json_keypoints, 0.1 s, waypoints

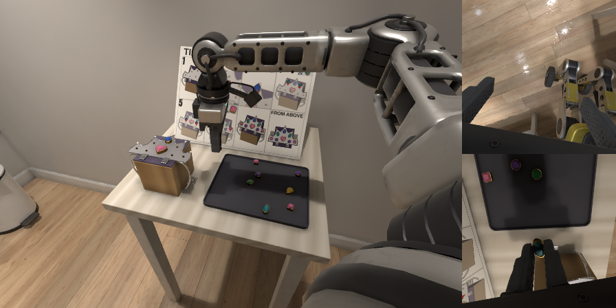R 456 -291 877, 0 0 -100, -71 70 0, 14. L 259 362 1090, 0 0 -100, 0 -100 0, 110. Base. Head -39 39. Camera 106 -54 1190, 60 -49 -63, -63 -78 0
{"right": {"points": [455.7, -290.9, 996.7, 468.1, -302.7, 876.7, 444.1, -279.0, 876.6]}, "left": {"points": [258.7, 361.8, 1209.6, 258.7, 296.8, 1089.6, 258.8, 426.8, 1089.6]}, "base": [0.0, 0.0, 0.000], "head": [-0.680, 0.684]}

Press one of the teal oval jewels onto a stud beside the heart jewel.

{"right": {"points": [464.7, -279.7, 1017.4, 476.1, -286.4, 897.4, 454.0, -272.7, 897.3]}, "left": {"points": [258.6, 362.2, 1209.6, 258.5, 297.1, 1089.7, 258.6, 427.1, 1089.6]}, "head": [-0.666, 0.684]}
